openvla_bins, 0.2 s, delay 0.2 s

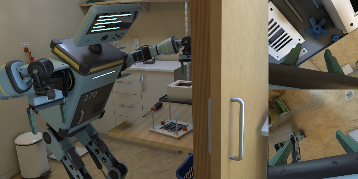R -306 130 1041, 8 96 26, -70 24 -68, 110. L 363 -119 1949, 6 97 25, -99 8 -10, 58. Base. Camera 542, -7 -96 -26

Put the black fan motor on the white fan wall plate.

128 128 128 128 128 128 255 141 129 164 126 104 121 135 128 128 128
